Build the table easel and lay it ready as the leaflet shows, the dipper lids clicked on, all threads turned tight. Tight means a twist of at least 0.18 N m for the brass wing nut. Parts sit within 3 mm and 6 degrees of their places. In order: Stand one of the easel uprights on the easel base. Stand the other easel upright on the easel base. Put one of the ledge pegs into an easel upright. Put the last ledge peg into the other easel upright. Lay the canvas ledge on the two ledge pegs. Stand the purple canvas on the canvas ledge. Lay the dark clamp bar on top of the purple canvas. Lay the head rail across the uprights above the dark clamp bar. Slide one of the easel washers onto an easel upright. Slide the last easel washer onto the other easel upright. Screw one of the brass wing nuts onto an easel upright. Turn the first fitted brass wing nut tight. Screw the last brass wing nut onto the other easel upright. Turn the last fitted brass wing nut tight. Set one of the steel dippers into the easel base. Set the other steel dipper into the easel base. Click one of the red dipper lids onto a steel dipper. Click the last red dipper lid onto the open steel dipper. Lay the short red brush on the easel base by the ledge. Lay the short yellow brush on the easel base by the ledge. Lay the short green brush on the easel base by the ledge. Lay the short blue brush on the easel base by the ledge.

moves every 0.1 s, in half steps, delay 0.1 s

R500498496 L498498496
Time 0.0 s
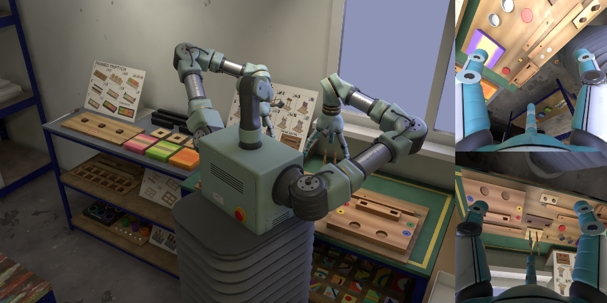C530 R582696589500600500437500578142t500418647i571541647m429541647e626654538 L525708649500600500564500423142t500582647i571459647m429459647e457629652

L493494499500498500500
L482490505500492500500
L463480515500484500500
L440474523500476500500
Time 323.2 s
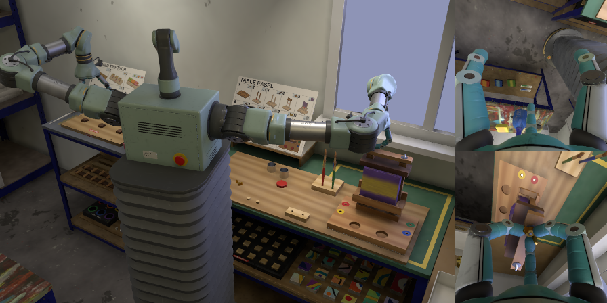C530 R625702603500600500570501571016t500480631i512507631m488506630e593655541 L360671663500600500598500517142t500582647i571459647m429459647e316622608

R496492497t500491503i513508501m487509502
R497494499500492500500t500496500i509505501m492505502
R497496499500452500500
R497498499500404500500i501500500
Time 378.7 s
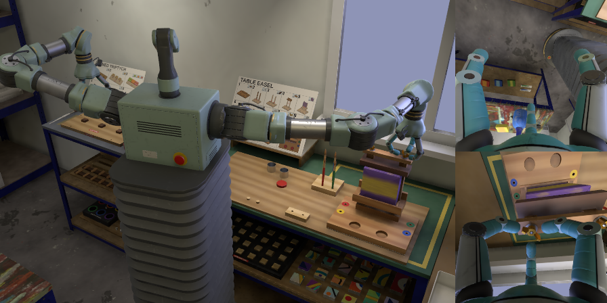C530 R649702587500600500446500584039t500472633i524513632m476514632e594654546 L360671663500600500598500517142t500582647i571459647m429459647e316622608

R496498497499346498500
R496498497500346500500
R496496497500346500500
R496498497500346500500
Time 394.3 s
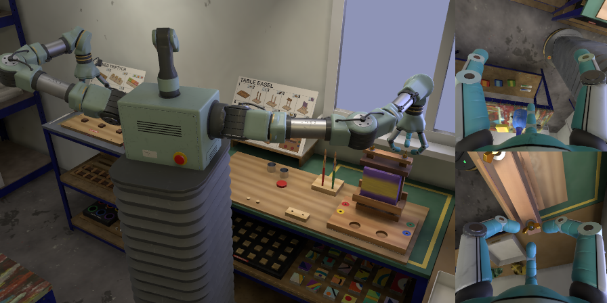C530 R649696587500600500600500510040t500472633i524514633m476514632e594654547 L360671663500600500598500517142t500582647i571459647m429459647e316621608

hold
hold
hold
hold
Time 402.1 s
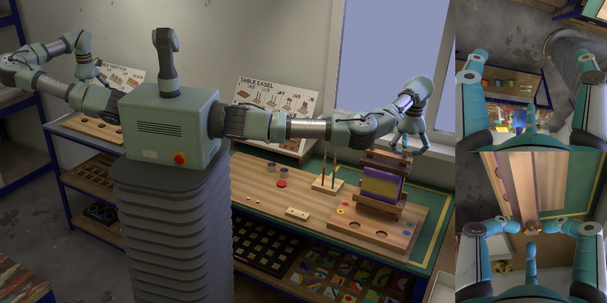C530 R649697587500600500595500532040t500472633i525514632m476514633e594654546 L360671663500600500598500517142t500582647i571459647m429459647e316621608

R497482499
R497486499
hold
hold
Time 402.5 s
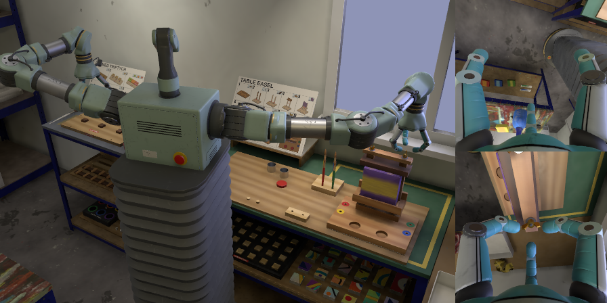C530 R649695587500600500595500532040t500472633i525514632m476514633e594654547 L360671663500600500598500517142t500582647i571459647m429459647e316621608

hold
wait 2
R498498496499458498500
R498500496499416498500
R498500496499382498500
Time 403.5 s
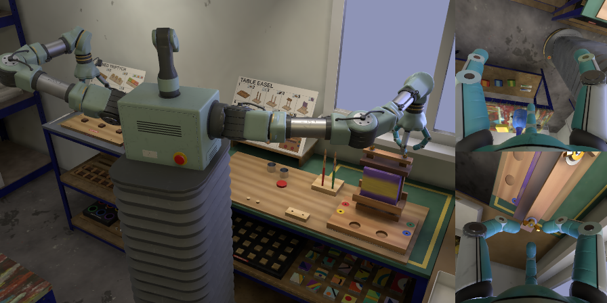C530 R649696587500600500540500591040t500472633i525514632m476514633e594653547 L359671663500600500598500517142t500582647i571459647m429459647e316621608

R499500498500366500500
R498500496500366500500
R496500497500366500500
R496502497500366500500
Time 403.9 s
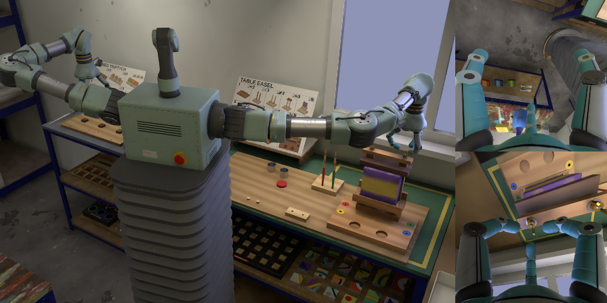C530 R649696587500600500467500594040t500472633i525514632m476514633e594653546 L360671663500600500598500517142t500582647i571459647m429459647e316621608

R497502499499372498500
R497502499500408500500
R499504498500448500500
R498510496500480500500
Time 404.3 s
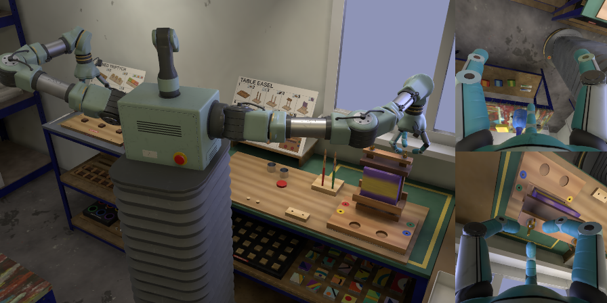C530 R649697587500600500417500555040t500472633i525514632m476514633e594653546 L360671663500600500598500517142t500582647i571459647m429459647e316621608

R498516496
R496518497
R497520499
R497516499
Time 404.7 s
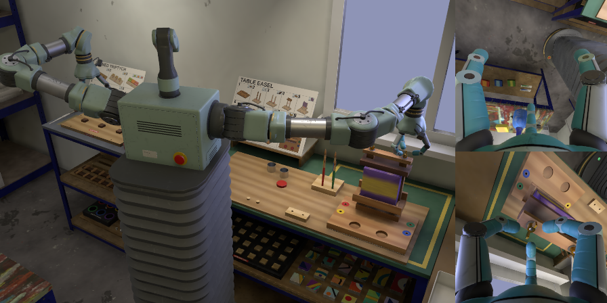C530 R649700587500600500414500551040t500472633i525514632m476514633e594653545 L360671663500600500598500517142t500582647i571459647m429459647e316621608

R499512498t500504500i497498501m504498500
Rt500505500i496498501m505497500
Ri496498500
R496498497t500503500i495497500m505497500
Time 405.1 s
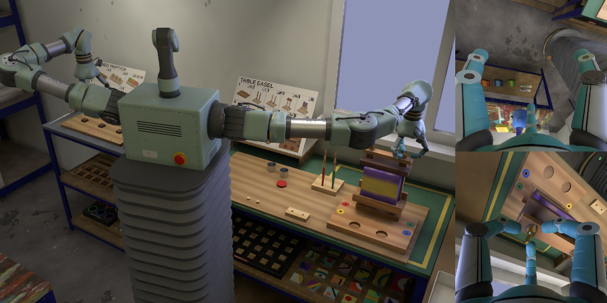C530 R649702587500600500414500551033t500476633i522513633m479512633e594653545 L360671663500600500598500517142t500582647i571459647m429459647e316621608

Rt500503500i495497500m505497500
Rt500503500i495497500m505497500
Rt500504500i495497500m505497500
Rt500504500i495497500m505497500
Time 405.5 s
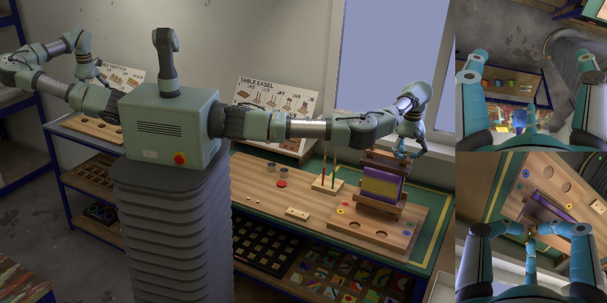C530 R649702587500600500414500551022t500479633i516509633m484509633e594653545 L360671663500600500598500517142t500582647i571459647m429459647e316621608

Rt500504499i495497499m505497499
Rt500504500i500500499m505497499
Rt500504500m505496499
Rt500504500m505496499
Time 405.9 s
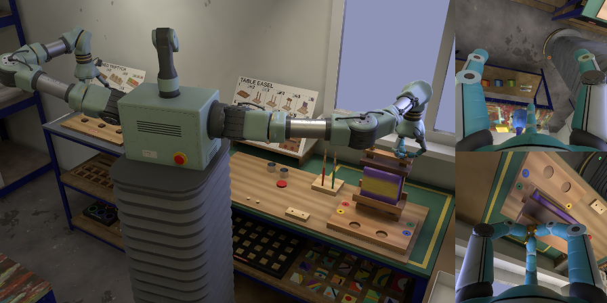C530 R649702587500600500414500551013t500485633i513508633m489507633e594653545 L359671663500600500598500517142t500582647i571459647m429459647e316621608

Rt500501499i498498499m503498498
Rt500502497i494496497m505496495
hold
Rt500503498m505495495
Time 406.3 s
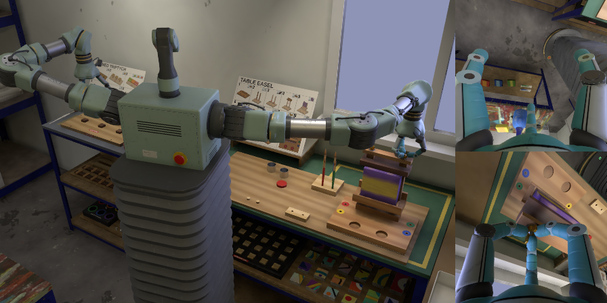C530 R649702587500600500414500551010t500486632i511507632m491507633e594653545 L359671663500600500598500517142t500582647i571459647m429459647e316621608

Rm505495496
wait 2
R501498497500542500500m505494496
R501498497500586500500
R501498497500620500500
R501498497502632499500
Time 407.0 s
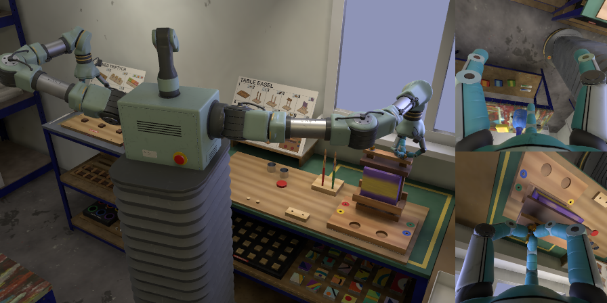C530 R649702587500600500430500571010t500486632i512506631m492508633e594654545 L359671663500600500598500517142t500582647i571459647m429459647e316621608

R501498497502636499500t500503499i497500499m502491496
R503498496502638499500
R500498496502638499500t500504498i496500498m502489495
R500500496502634499500
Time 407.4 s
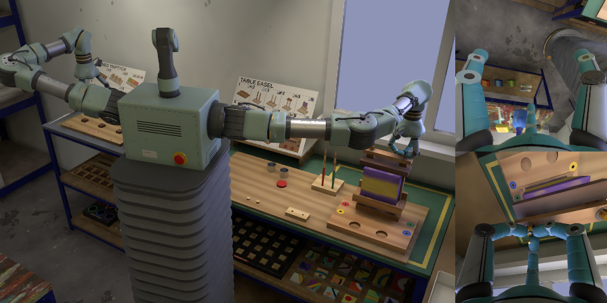C530 R649702587501600500498500600010t500485632i511506632m494510633e594654546 L359671663500600500598500517142t500582647i571459647m429459647e316621608

R500498496502610499500t500506497i495499497m501487494
R496496497500484500500
Rt500507497i494499497m501485494
Rt500508496m502484493
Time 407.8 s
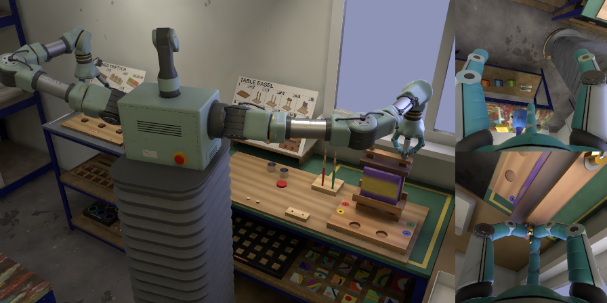C530 R650702587501600499536501593009t500485632i510506631m495510632e594654546 L360671663500600500598500517142t500582647i571459647m429459647e316621608

R498498496t500509495i494497496
Ri495496496m505484491
R500498496500504500500t500511494i494495496
R502500495503542501500t500511493i494495495m506483490
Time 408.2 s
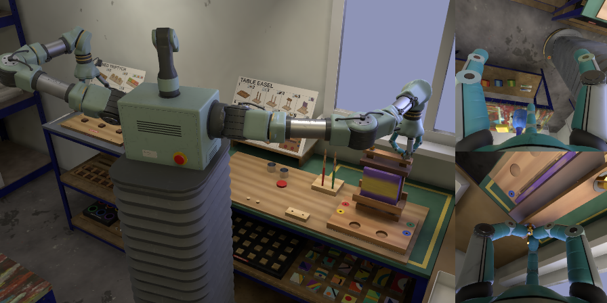C530 R649702588501600499519501598009t500485632i509507631m493509633e594654546 L359671663500600500598500517142t500582647i571459647m429459647e316621608

R503500492503576501500t500512493m507482489
R503502492503574501500i493494494m507482488
Ri491495494m506481488
Rt500512492i490495492m505480487
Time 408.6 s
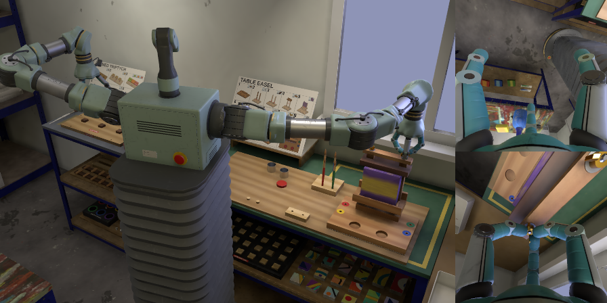C530 R650702587500600500549500587009t500485632i510506632m495509632e594654546 L359671663500600500598500517142t500582647i571459647m429459647e316621608

hold
Rt500513492i489495492m506479487
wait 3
Rt500510494i491496494m506485490
Rt500504498i497499498m502495497
Rt500499500i501500500m499500500
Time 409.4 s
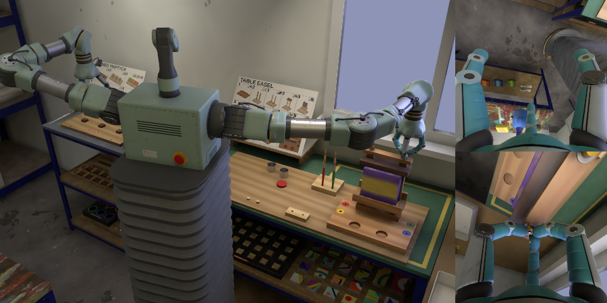C530 R650702587500600500553500585009t500485632i510506631m496510632e594655546 L359671663500600500598500517142t500582647i571459647m429459647e316621608

Rt500497500i502501500m497500500
Rt500495500i503501500m495500500
Rt500495501i504502501m494500501
Rt500490501i510506501m482506501
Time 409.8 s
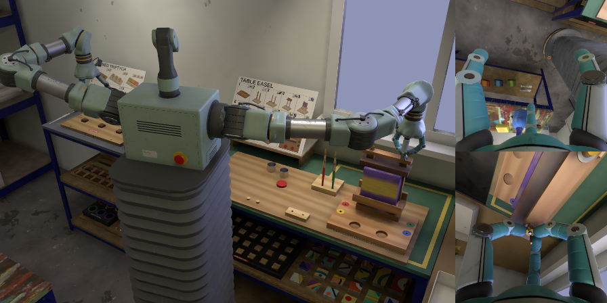C530 R650702587500600500554500584015t500481632i513507631m496512630e594655546 L359671663500600500598500517142t500582647i571459647m429459647e316621608

Rt500494500m480507502
Rm478501501
Rm489497501
Rm499496500
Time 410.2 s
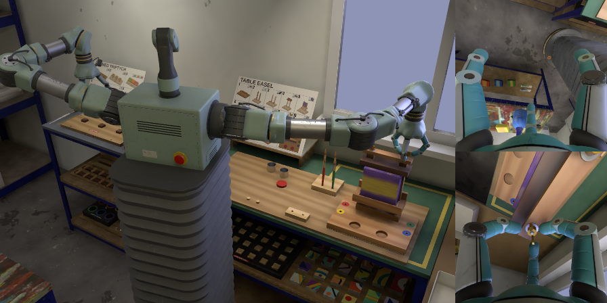C530 R650702586500600500554500584038t500474632i521512632m474516632e594654545 L360671662500600500598500517142t500582647i571459647m429459647e316621608

Rm504498500
Ri501501500
Rm503499500
hold
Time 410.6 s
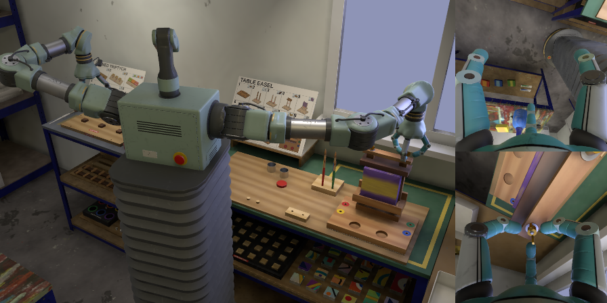C530 R650702587500600500554500584036t500474632i522513632m476514632e594655546 L360671663500600500598500517142t500582647i571459647m429459647e316621608

hold
hold
R497492499
R497486499
R497478499
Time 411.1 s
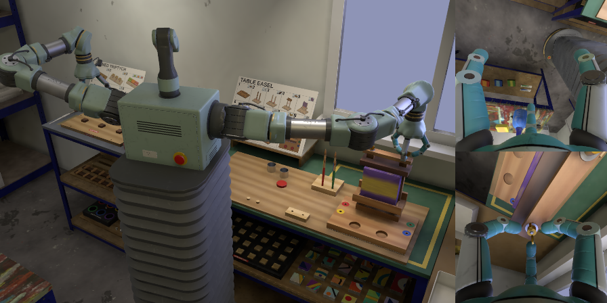C530 R650702587500600500554500584036t500474632i523513632m478513632e594654546 L360671663500600500598500517142t500582647i571459647m429459647e316621608

R496472497
R496468497
R496468497
R497472499
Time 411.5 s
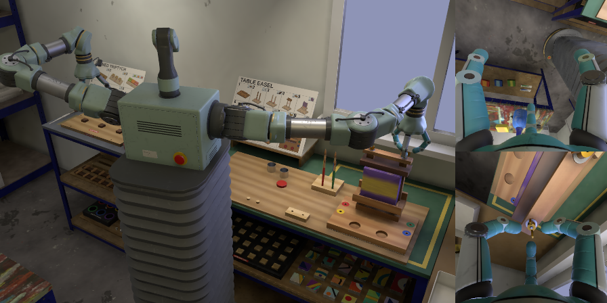C530 R650697587500600500554500584036t500474632i523513632m478513632e594654546 L360671663500600500598500517142t500582647i571459647m429459647e316621608

R497478499
hold
hold
R498494496
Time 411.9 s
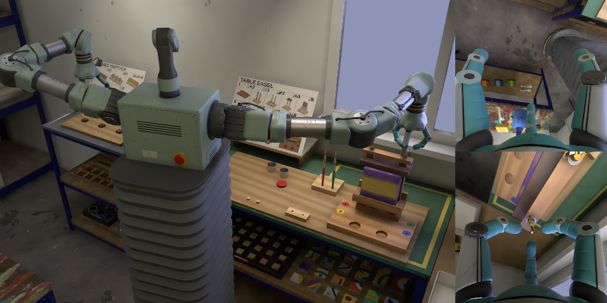C530 R650695587500600500554500584036t500474632i523513632m478513632e594653547 L360671663500600500598500517142t500582647i571459647m429459647e316621608

R498496496
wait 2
Rt500498502i502501502m498501502
Rt500486511i512507511m488507511
Rt500470515i529517516m470517516
Rt500458512i539522512m461523512
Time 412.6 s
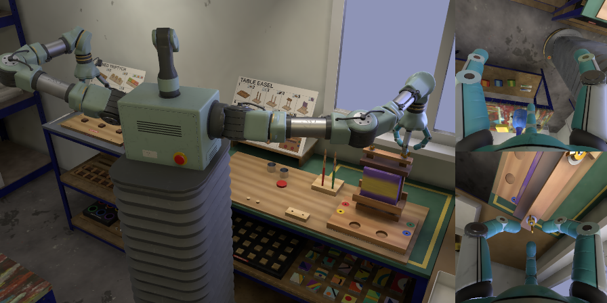C530 R650695587500600500554500584054t500465640i530517640m470517640e594653547 L360671663500600500598500517142t500582647i571459647m429459647e316621608

Rt500464504i534520503m466520503
Rt500475499i521512498m479512498
Rt500487498
Ri503502499
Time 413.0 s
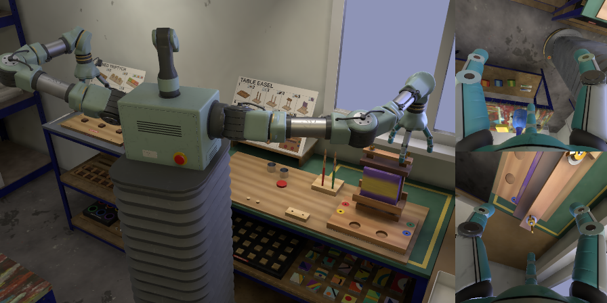C530 R650695587500600500554500584142t500421648i570540647m430540647e594653547 L360671663500600500598500517142t500582647i571459647m429459647e316621608

Rt500498499
R495492496502498499500t500509500i493496500m507496500
R489482492504492500500t500512500i490494500m511494500
R479470491509482500500t500511499i491495499m509495499
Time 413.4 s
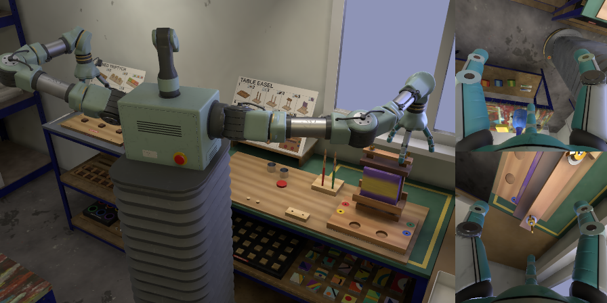C530 R650695587500600501553499585137t500424647i566538648m433538648e594653546 L360671663500600500598500517142t500582647i571459647m429459647e316621608

R463458490512470498500t500508499i492495499m508495499
R444450493516458496500t500505500i491495500m509495500
R422448503520448494500t500505500i490494500m510494500
R403460517520442496500t500505500i490494500m510494500
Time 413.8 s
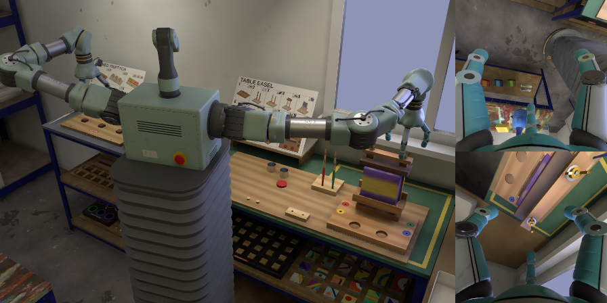C530 R644688586501600507538493592112t500435647i555531647m445532647e592649536 L360671663500600500598500517142t500582647i571459647m429459647e316621608

R387478535520438494500t500507500i490494500m510494500
R376500552517440493500t500508500i490494500m510494500
R374520566514442493500t500508500i490494500m510494500
R375536575512446493500t500508500i490494500m510494500e496512484
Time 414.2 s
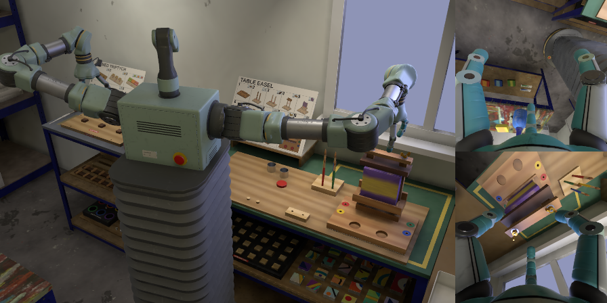C530 R627685592502598518505482598087t500444647i542524647m458524647e588645525 L359671662500600500598500517142t500582647i571459647m429459647e316621608

R380546581510450493500t500508500i489494500m511494500
R384554584507454492500t500508500i495498500m505498500
R387562587505456493500t500511500i495497500m505497500
R392568587503458492500t500512500
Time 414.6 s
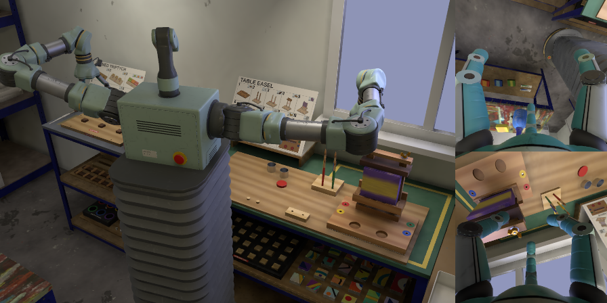C530 R608693606501598522476479595065t500454647i532519647m468519647e589647527 L359671663500600500598500517142t500582647i571459647m429459647e316621608

R396570586503460492500t500501499i497498499m503498499
R400574589501460493500t500507498i488493496m512493496
R403576590499462494500t500502500i498499500m502499500
R407580590498462492500t500510499i492495498m508495498
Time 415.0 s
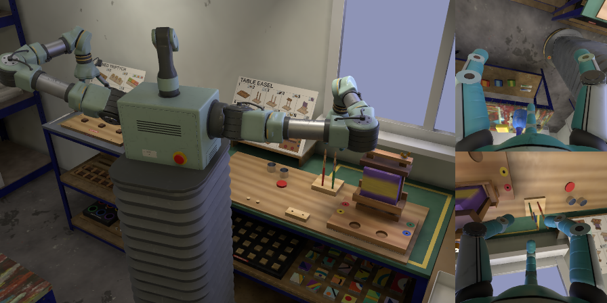C530 R591705621500597523454480587046t500463646i525514645m475514645e593652540 L359671663500600500598500517142t500582647i571459647m429459647e316621608

R410582591498462492500t500501501i505503502m495503502
R414586590495462491500t500500501i505503501
R415588592495462491500
R420590592494460492500
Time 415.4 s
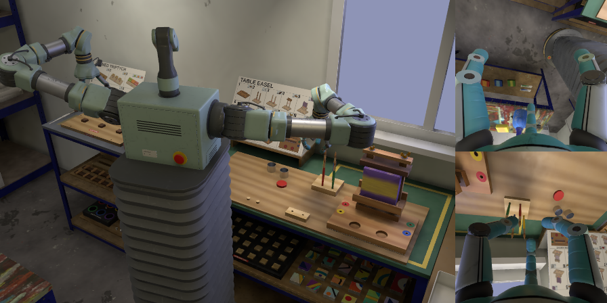C530 R577720636500598520436484575049t500466647i528516646m472516647e595661559 L359671663500600500598500517142t500582647i571459647m429459647e315621608

R424592592494460492500
R430596591492458493500
R436600593490458494500
R443602593487456493500
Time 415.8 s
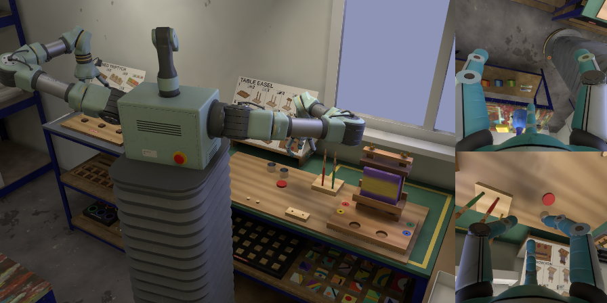C530 R565735652500599515420490559052t500466647i529517646m471517647e591671581 L359671663500600500598500517142t500582647i571459647m429459647e315621608

R451606591486454494500
R461602584484454495500
R471592574485458497500
R479574559486466496500
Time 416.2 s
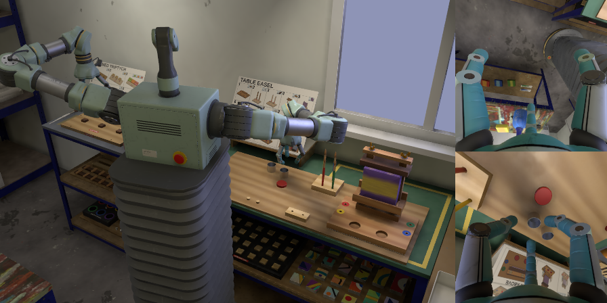C530 R557753667499600506407497537052t500466647i529517646m471517647e581680601 L359671663500600500598500517142t500582647i571459647m429459647e315621608

R488554542492474497500
R493534526495482498500
hold
hold
